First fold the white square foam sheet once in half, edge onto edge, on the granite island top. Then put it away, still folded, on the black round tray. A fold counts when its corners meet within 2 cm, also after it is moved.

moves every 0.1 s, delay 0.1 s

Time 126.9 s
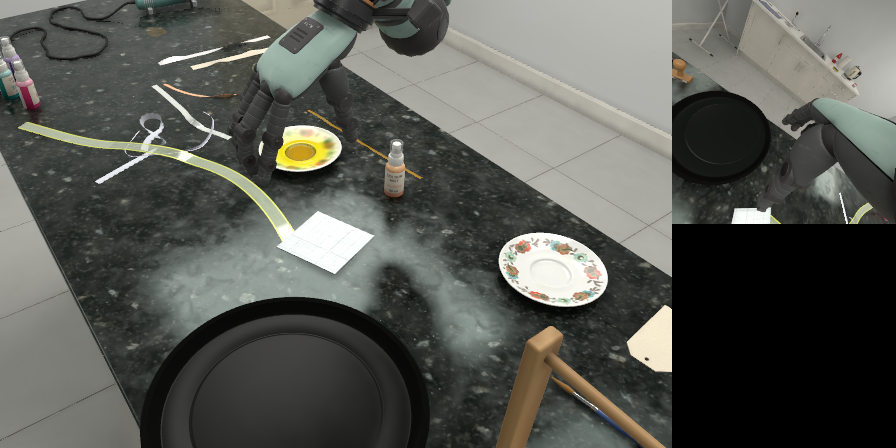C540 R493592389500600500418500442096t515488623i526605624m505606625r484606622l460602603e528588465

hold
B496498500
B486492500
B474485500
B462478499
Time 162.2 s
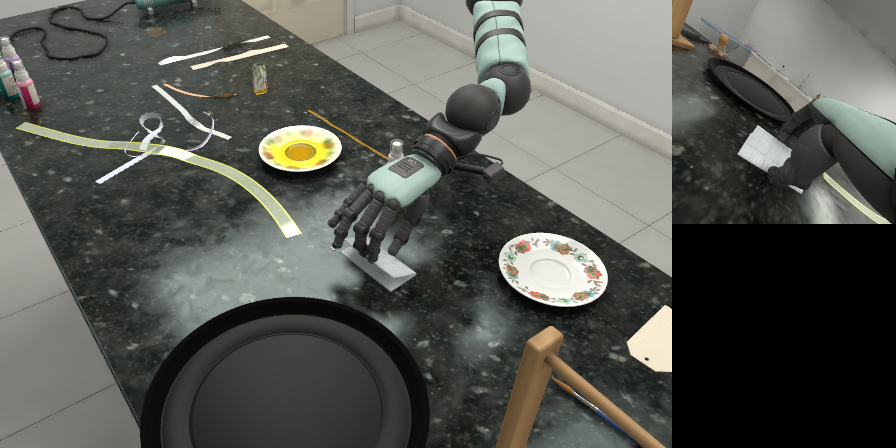C540 R517649411473593475432463437038t515518625i523571625m505571626r484606622l460602603e567598518

R496503496511500488500
R497503496510500488500
R496504497510500488500
R497504497510500489500
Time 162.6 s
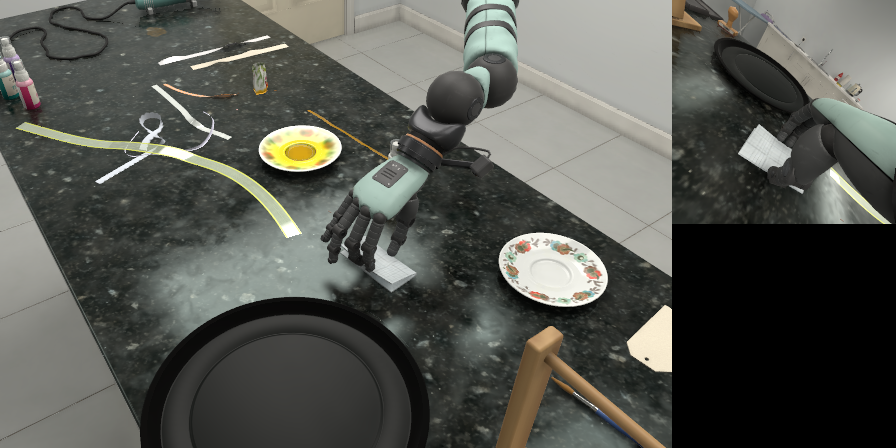C540 R516651410491599491427487433038t515518625i523571625m505571626r484606622l460602603e563594509

R498502498507500493500
hold
hold
hold
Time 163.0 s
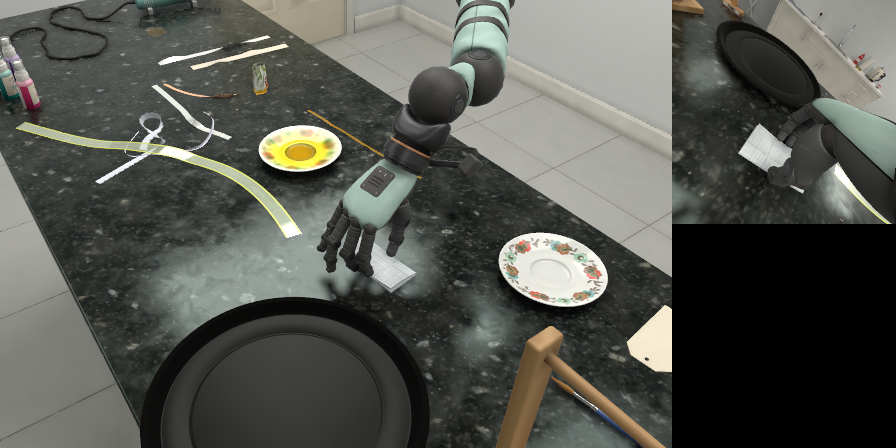C540 R515651410499600499427499432038t515518625i523571625m505571626r484606622l460602603e561592506

hold
hold
hold
R500501501
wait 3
Ri499492501m500491501
Ri499484496m500485494
Ri499484496m500485494
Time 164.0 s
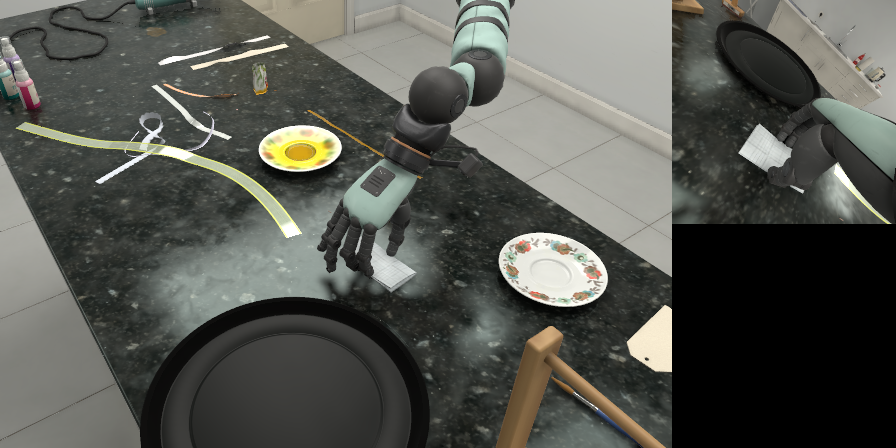C540 R515651410499600499427499432035t515517625i522568626m505568626r484606622l460602603e561592506

Ri499484495m500485493
Ri499486494m500487494
Ri499486494m500488494
Rm500490494
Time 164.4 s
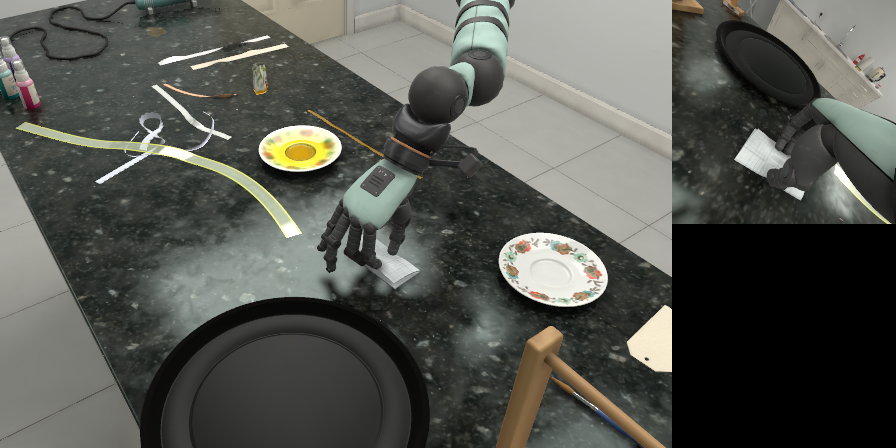C540 R515651410499600499427499432021t514514625i521549620m505551619r484606622l460602603e561592506

hold
Ri500497498
hold
hold
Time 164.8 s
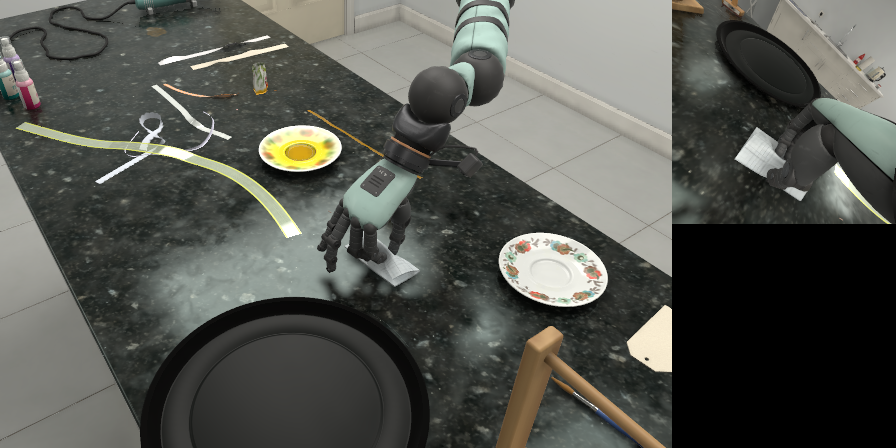C540 R515651410499600500427499432013t514515625i520542616m505544614r484606622l460602603e561592506

hold
Ri501515507m500514508
hold
Ri501514506m500514508
Ri501513503m500513504
Ri501512502m500512503
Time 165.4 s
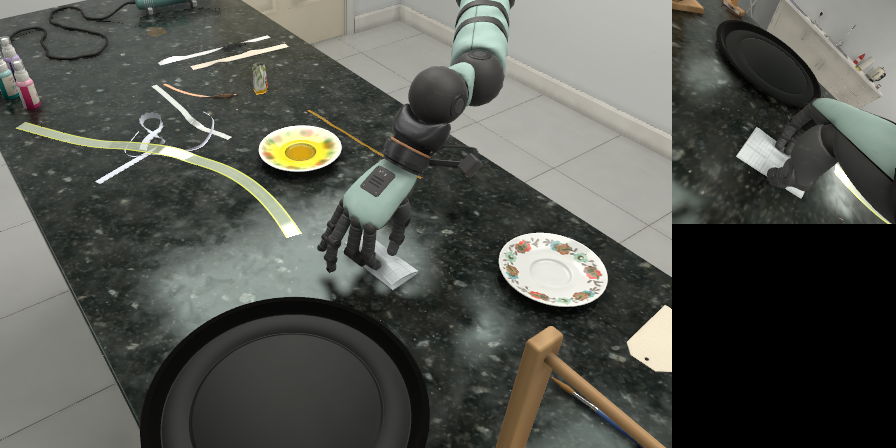C540 R515651410499600500427499432026t515517625i521558623m505559623r484606622l460602603e561592506

Ri501512502m500512502
Ri501508501
hold
hold
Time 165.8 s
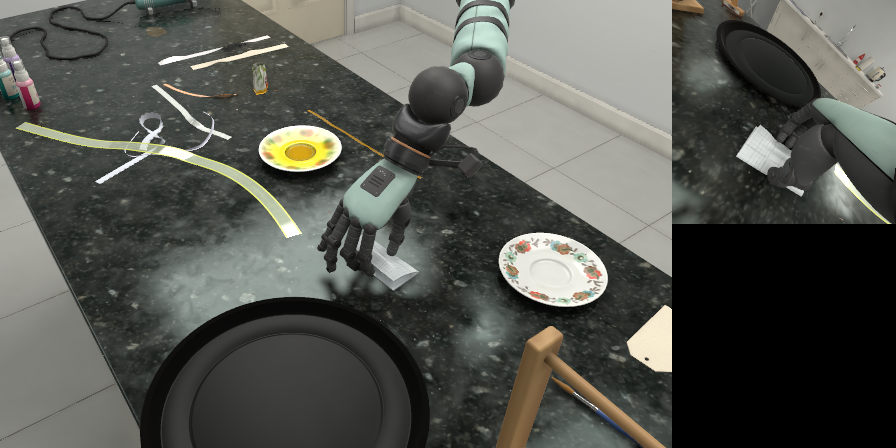C540 R515651410499600499427499432039t515517625i523571626m505572625r484606622l460602603e561592506

hold
hold
R501495500497500503500
R503490502494500506500
R505489505493500508500
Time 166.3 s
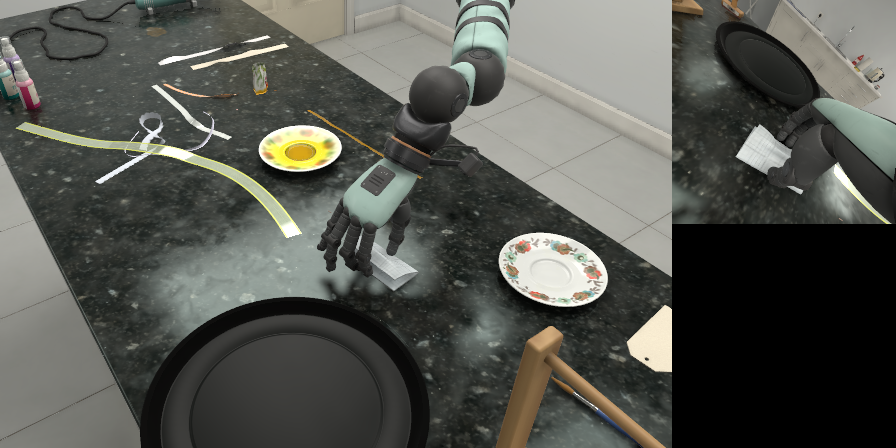C540 R516650410496600496427495432039t515518625i523572626m505572625r484606622l460602603e563594509

R506489506492500509500
R509489507492500510500
R509490508492500509500
R506494505494500506500
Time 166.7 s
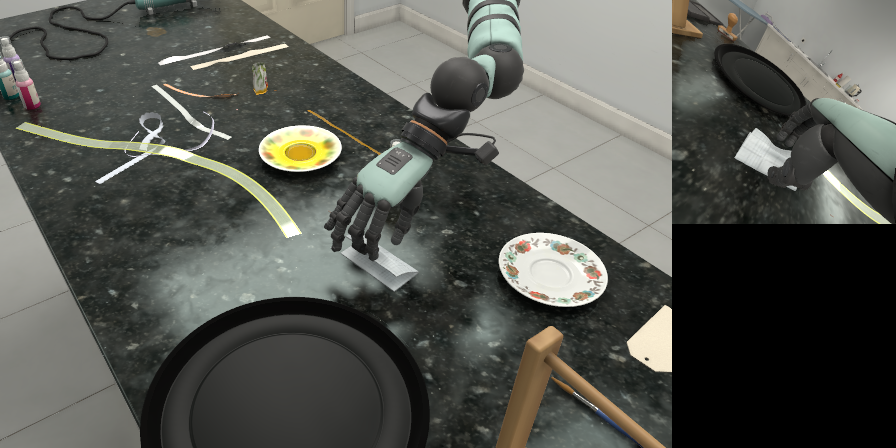C540 R518645412483597484429477434039t515518625i523572626m505572625r484606622l460602603e567598518

hold
hold
hold
R500500500
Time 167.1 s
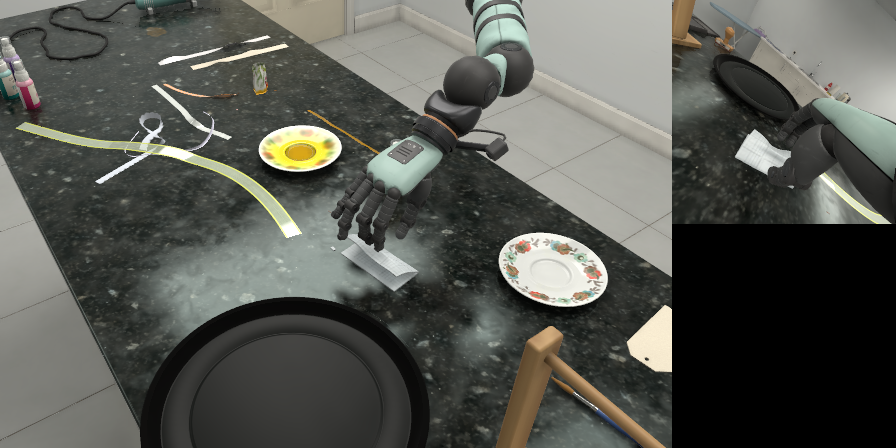C540 R519644413479596481430472435039t515518625i523572626m505572625r484606622l460602603e567598519

R494501505498501502500
R485504513494504507500
R483508516494504508500
R489511508496502504500
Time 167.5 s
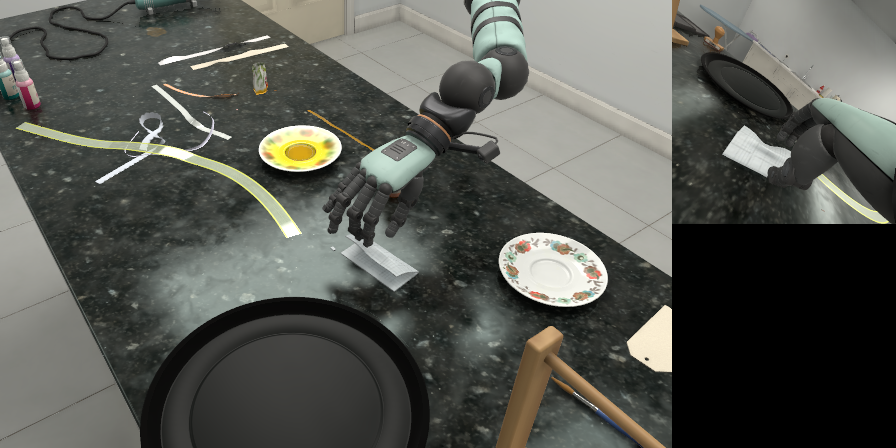C540 R514645417471593476430462439039t515518625i523572626m505572625r484606622l460602603e567600524

R493510500501501499500
R495509497505501494500
R495506495508500490500
R495504496510500487500
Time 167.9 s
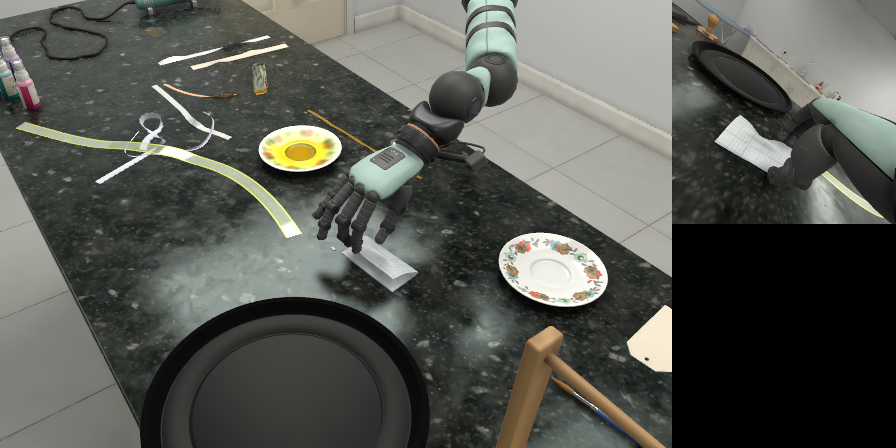C540 R511649417478596482427472438039t515518625i523572626m505572625r484606622l460602603e565599520

R495503495512500486500
R496505496512500485500
R497503497509500489500
R498501500504500495500
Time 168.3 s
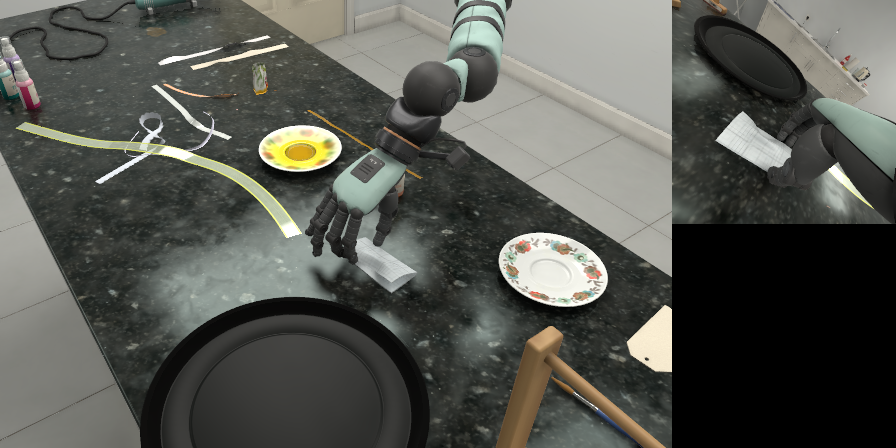C540 R510651416497600498424497436039t515518625i523572626m505572625r484606622l460602603e561594510

R500501500
hold
R500500499500500500500
R500500500
Ri499492501m500492502
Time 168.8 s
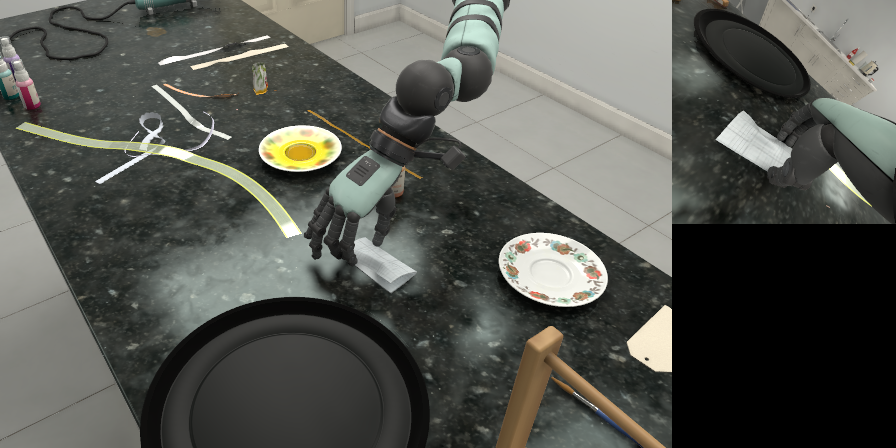C540 R510651416499600499424498436039t515518625i523572626m505572625r484606622l460602603e560594509

Ri499490500m500488499
Ri499488499m500487498
Ri499486497m500486495
Ri499486496m500487495
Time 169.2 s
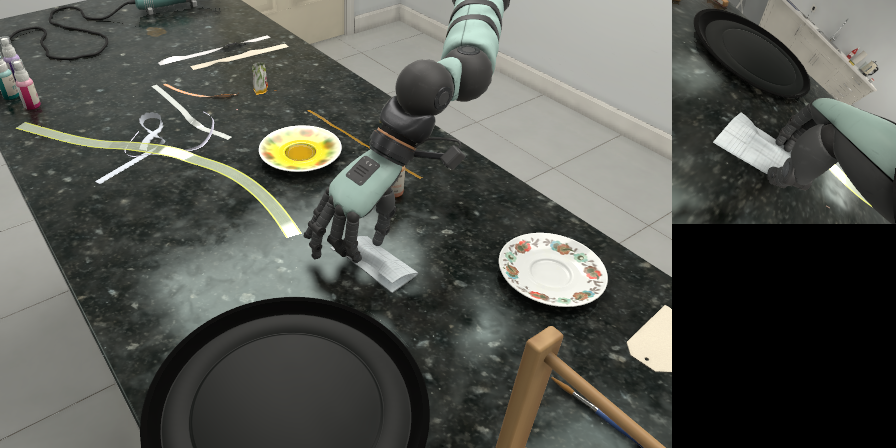C540 R510651416499600499424498436027t515517625i522560625m505559624r484606622l460602603e560594509

Ri499488496m500489496
hold
hold
hold
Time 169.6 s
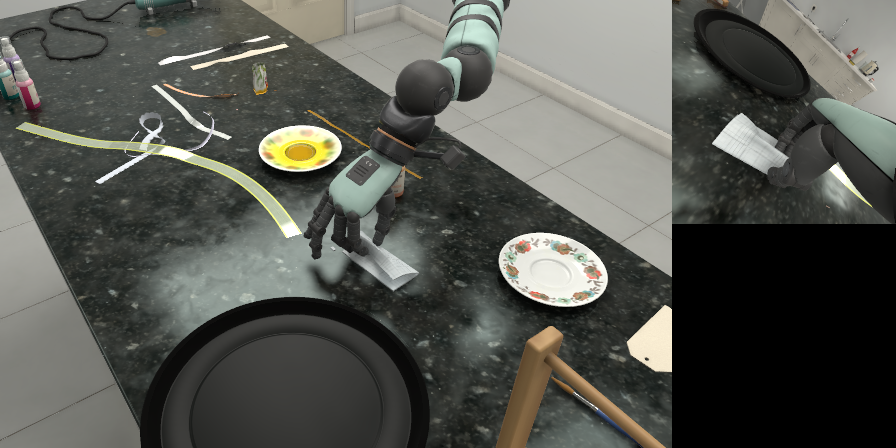C540 R510651416499600499424498436016t515517625i521549622m505549621r484606622l460602603e560594509

hold
Ri501510503m500511504
Ri501510502m500511503
Ri501510502m500511502
Ri501510501m500511501
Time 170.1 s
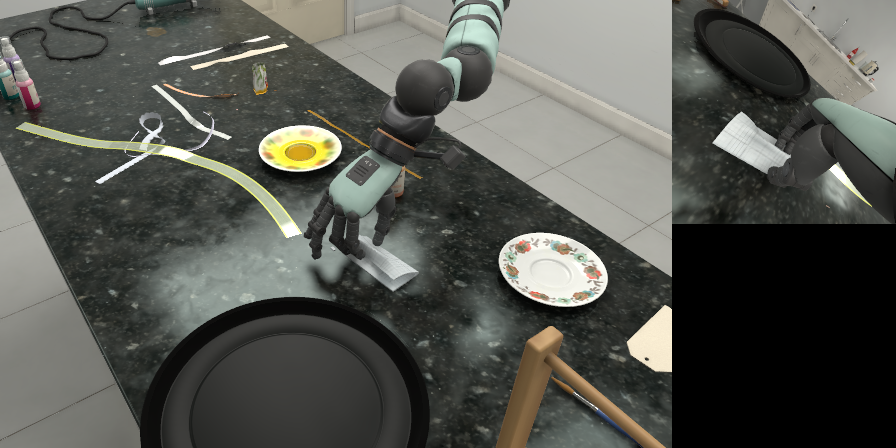C540 R510651416499600499424498436026t515518625i521558624m505559623r484606622l460602603e560594509

Ri501511502m500511502
Ri501511501m500511502
hold
Ri500504500
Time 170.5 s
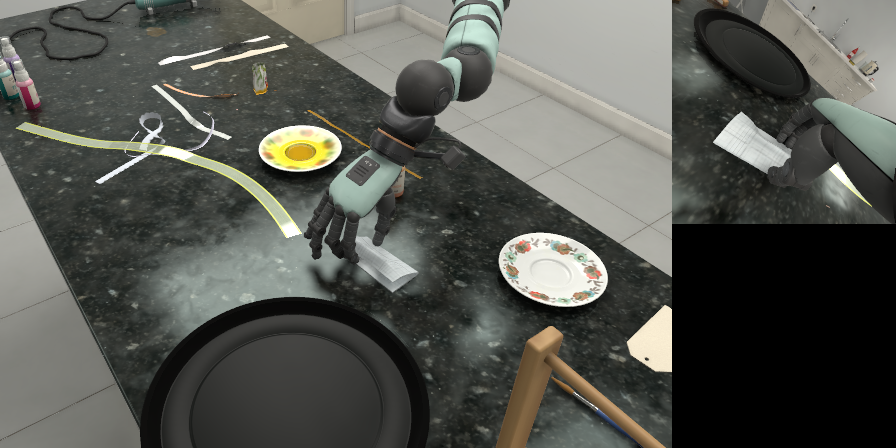C540 R510651416499600499424498436038t515518625i523571625m505572625r484606622l460602603e560594509

hold
hold
R502494501498500503500
R504487502496500505500
R508486503494499508500
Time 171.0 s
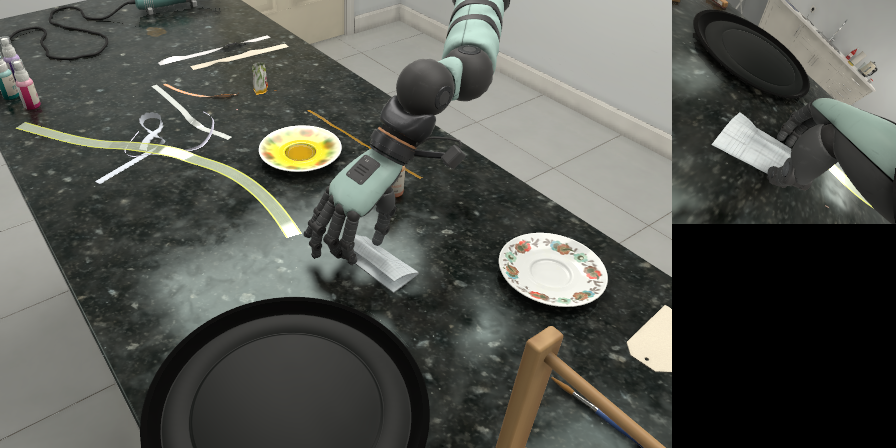C540 R511649416496600497424495436039t515518625i523572625m505572625r484606622l460602603e562595512

R511486502492498510500
R517490497493497509500
R520494488493497507500
R523496480494497506500
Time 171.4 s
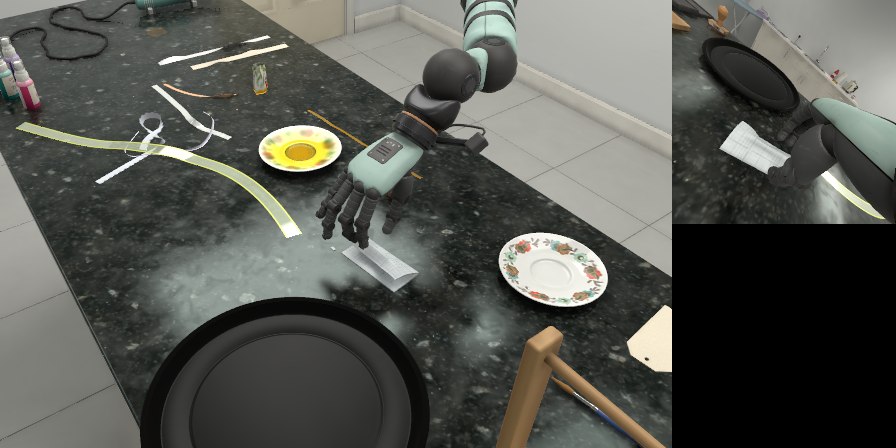C540 R516644415484598486427478435039t515518625i523572625m505573625r484606622l460602603e566598517

R523499481495496505500
R514499487497498503500
hold
hold
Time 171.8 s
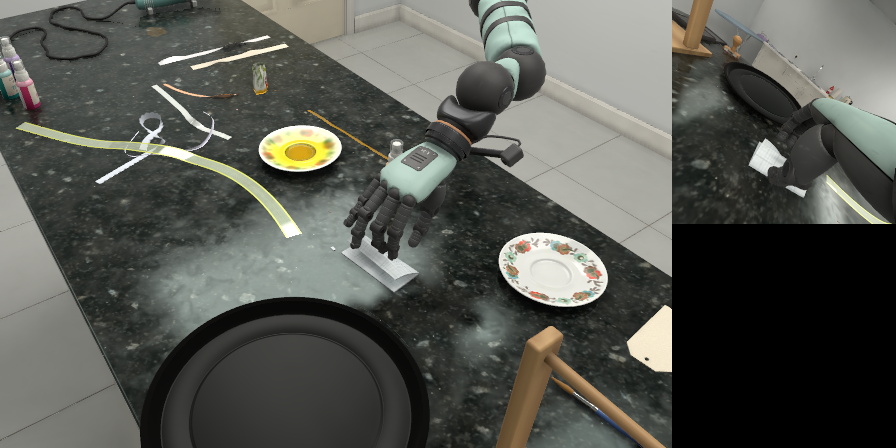C540 R524643408478595479431470434039t515518625i523572625m505573625r484606622l460602603e569597516

hold
R500500500
hold
R500505497498500502500
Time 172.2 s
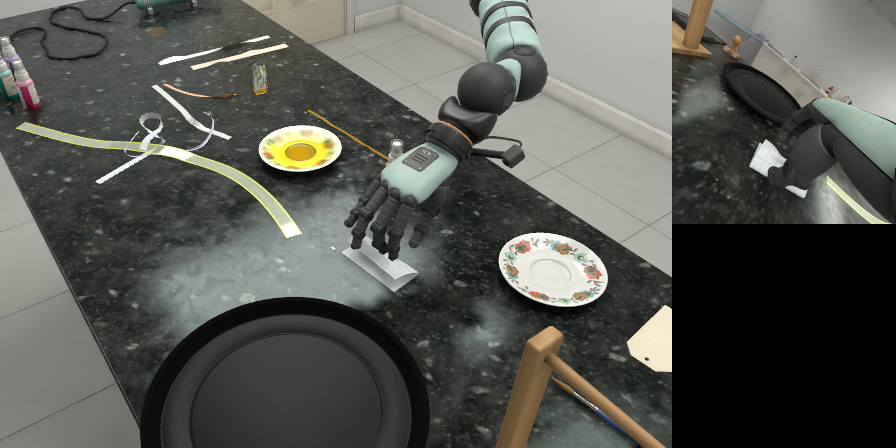C540 R523643408478595479431470434039t515518625i523572625m505573625r484606622l460602603e569597516

R499513493496500505500
R499515492
R498511494502500497500
R496507496507500492500
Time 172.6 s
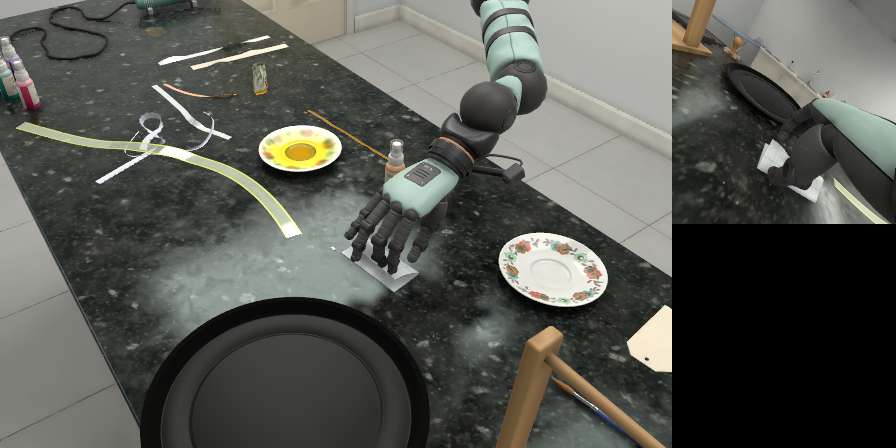C540 R523648405476594477432467435039t515518625i523572625m505573625r484606622l460602603e568596513

R495505496511500489500
R496504495512500487500
R496504495512500487500
R497504498509500490500
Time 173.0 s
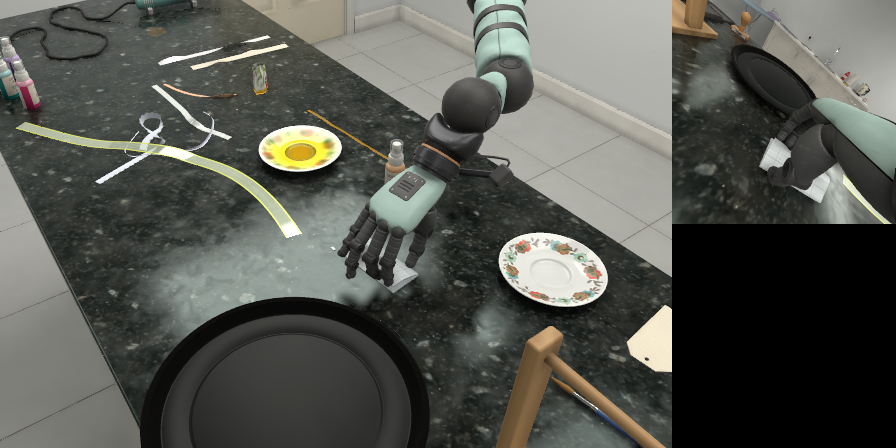C540 R522651404494600494428492431039t515518625i523572625m505573625r484606622l460602603e564591504

R498501499504500495500
hold
hold
Ri499492500m500494500
Ri499492501m500492502
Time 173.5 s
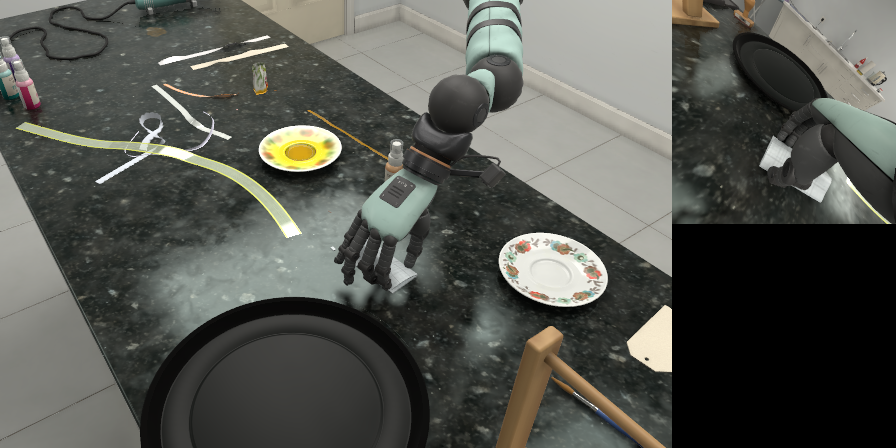C540 R521651404498600498428497431039t515518625i523572625m505572625r484606622l460602603e563590502

Ri499492501m500492502
Ri499492500m500491500
Ri499490499m500490498
hold
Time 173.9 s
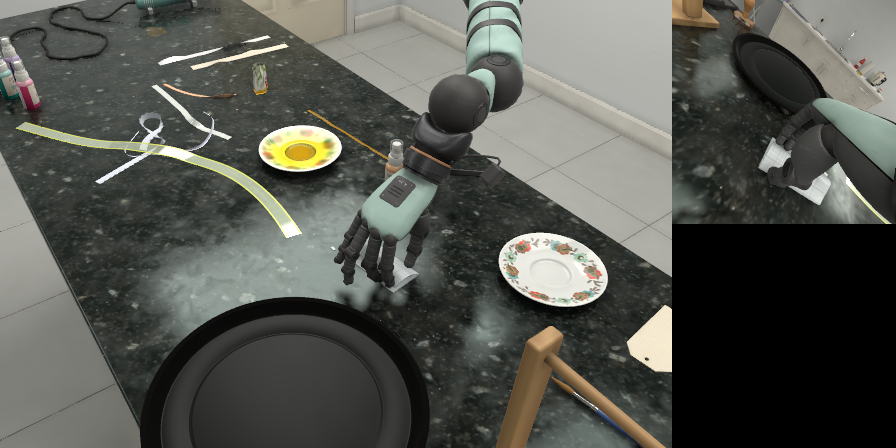C540 R521651404498600498428497431030t515517625i522562627m505562627r484606622l460602603e563590502

hold
hold
hold
Ri500496498m500495498
hold
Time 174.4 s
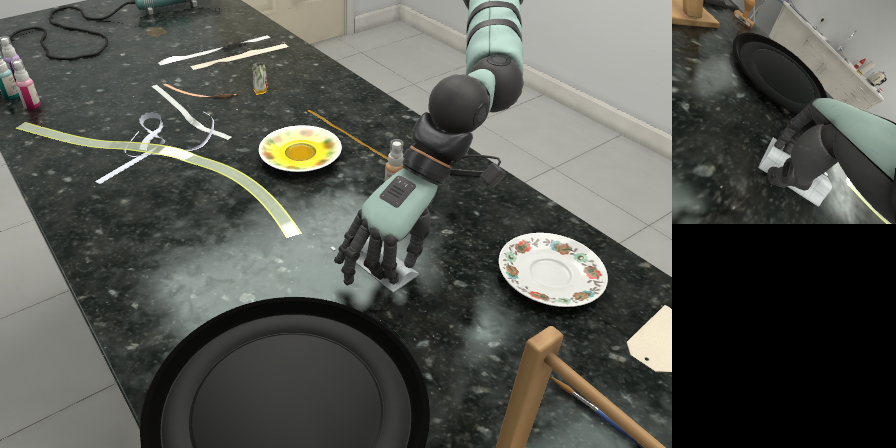C540 R521651404498600498428497431024t515517625i521556626m505557625r484606622l460602603e563590502

hold
Ri500498500
hold
hold
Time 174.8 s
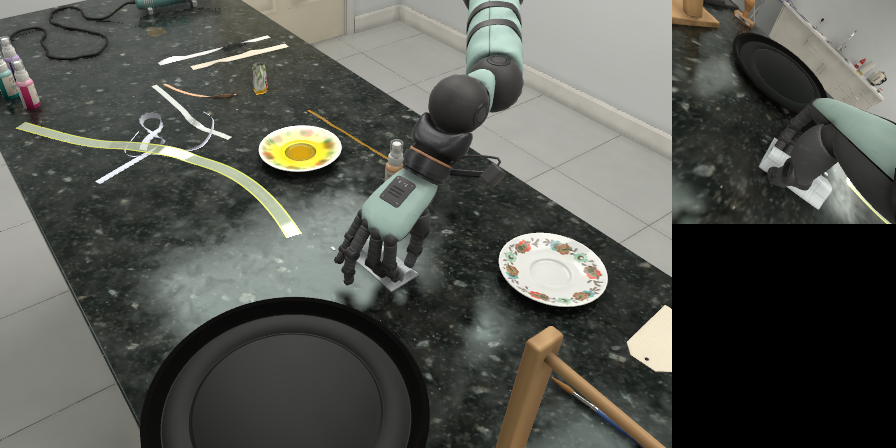C540 R521651404498600498428497431020t515517625i521553625m505552624r484606622l460602603e563590502

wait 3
Ri501508501m500509500
Rm500508500
Ri501508500m500509500
Ri501508500m500511501
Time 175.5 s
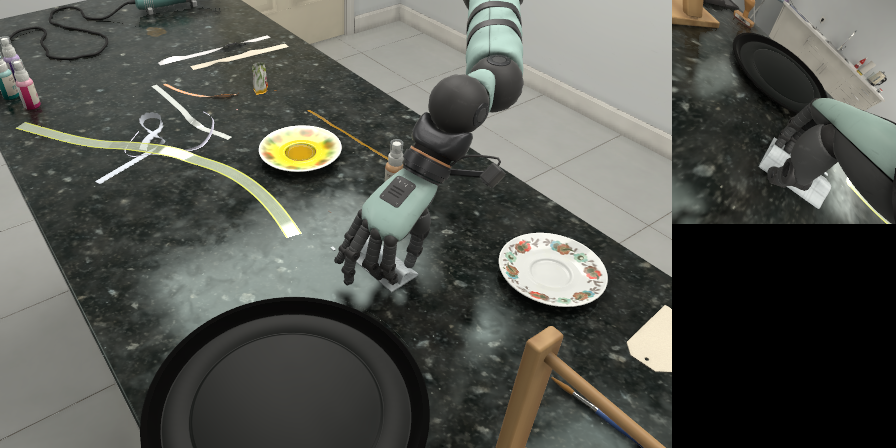C540 R521651404498600498428497431027t515518625i522560625m505560624r484606622l460602603e563590502

Ri501508500m500511502
Ri501509500m500508501
hold
hold
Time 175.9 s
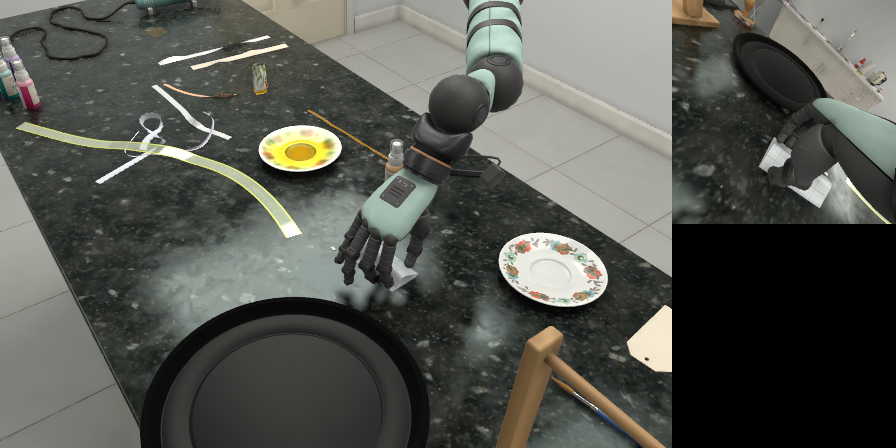C540 R521651404498600498428497431037t515518625i523570625m505571625r484606622l460602603e563590502

hold
hold
R501495501
R502490502500500501500
R502487503
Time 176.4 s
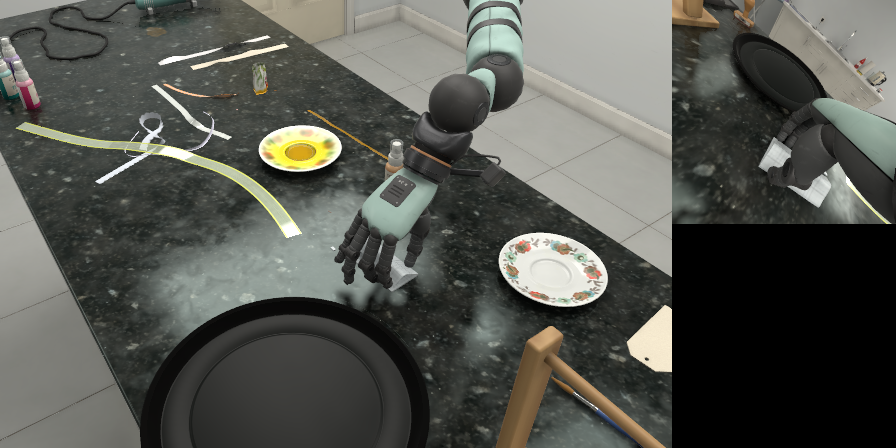C540 R522650404498600498428497431038t515518625i523571625m505571625r484606622l460602603e564590502

R501486505
R500486508500500499500
R500488511501500499500
R499491516
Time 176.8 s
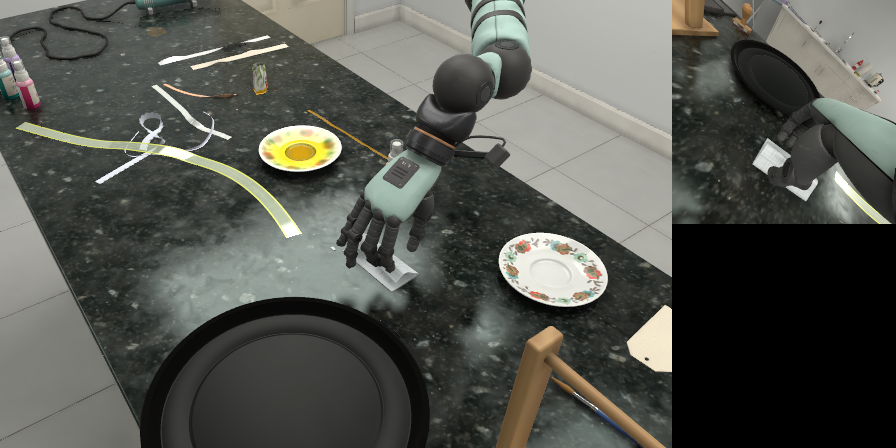C540 R522644407498600498428497431038t515518625i523571625m505571625r484606622l460602603e564592505

R500494518
R500497512
R500499503
hold
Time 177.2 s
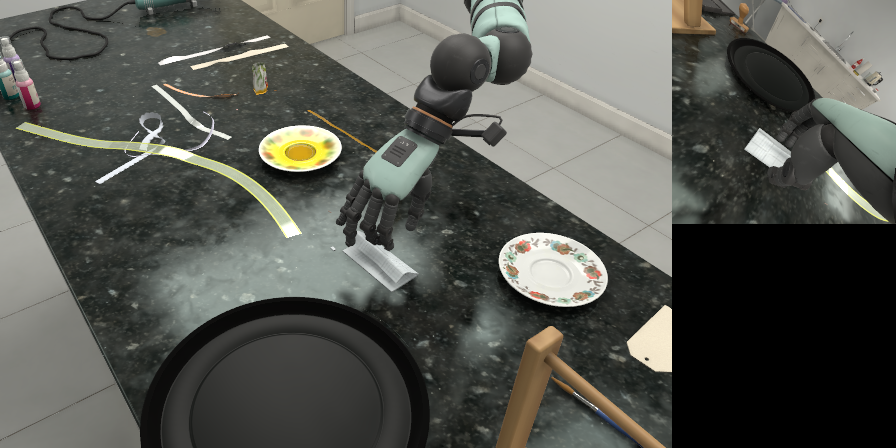C540 R522641413498600499428498431038t515518625i523571625m505571625r484606622l460602603e565594508

hold
R498501514500502499500
R496502528500504499500
R496507530500504500500
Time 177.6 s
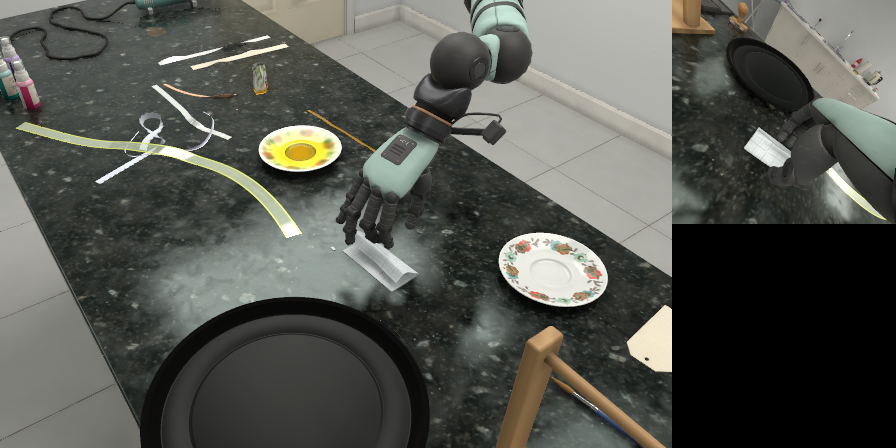C540 R521641417499600499427498432038t515518625i523571625m505571625r484606622l460602603e565596513

R497508521500503500500
R498513511
R498517502
R499516499
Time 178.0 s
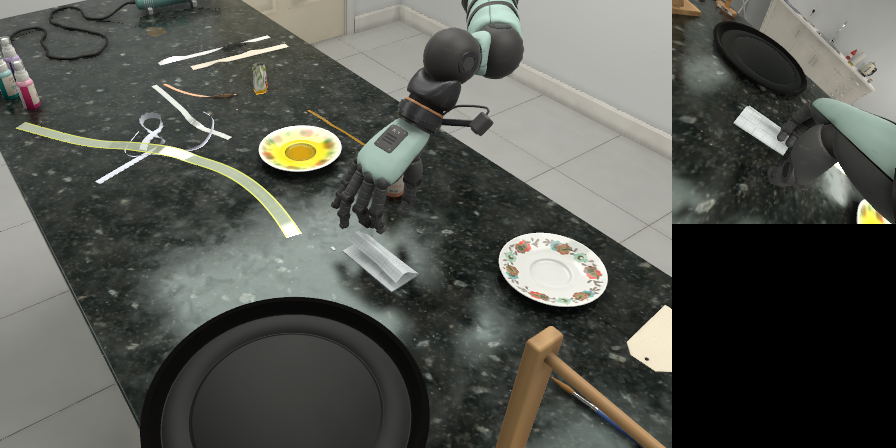C540 R520646425499600499424498435038t515518625i523571625m505571625r484606622l460602603e565598518

R500512500
R500510500
R500509500
R500506500
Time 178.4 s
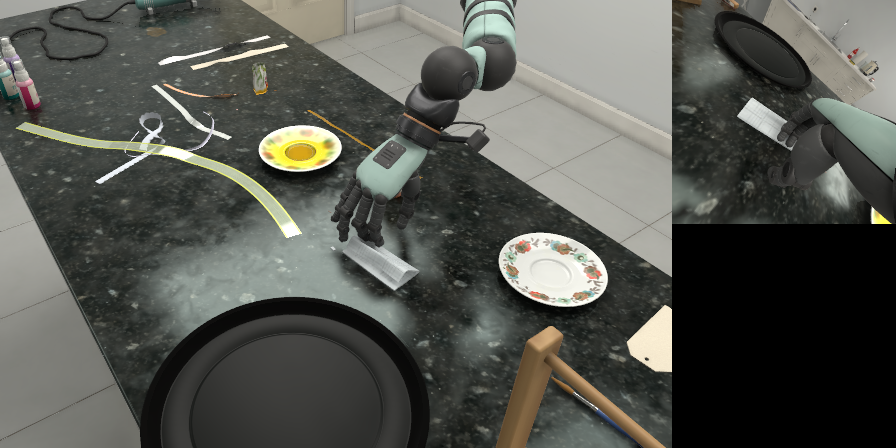C540 R520651424499600499424498435038t515518625i523570625m505571625r484606622l460602603e565598519

hold
hold
R501498502
R501490501
